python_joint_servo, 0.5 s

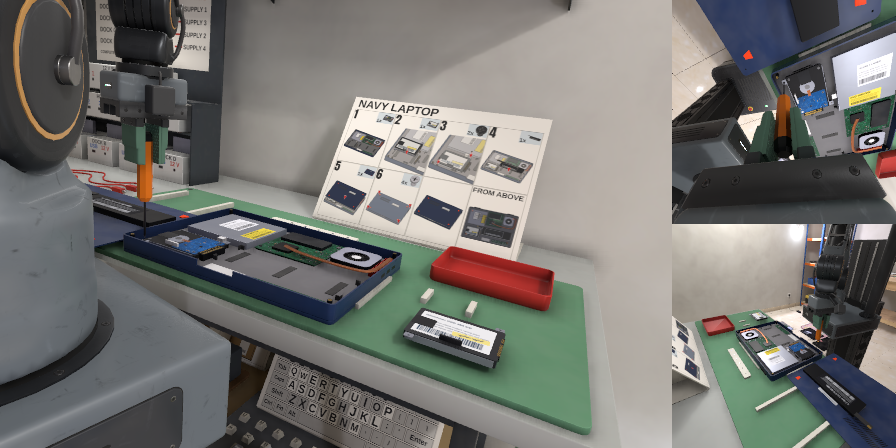R joints -45 14 120 0 46 136, 326 268 153, 0 0 -100, 100 -2 0, 18. Torso joints 540. Base. Camera -6 -317 257, 78 57 -27, 62 -78 12
arm.servo_j([-0.789, 0.242, 2.097, 0.001, 0.803, 2.374])
arm.gripper.move(0.018)
torso.move(0.540)
base.move(0.000, 0.000, 0.000)

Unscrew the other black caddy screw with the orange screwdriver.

arm.servo_j([-0.789, 0.253, 2.101, 0.002, 0.787, 2.713])
arm.gripper.move(0.009)
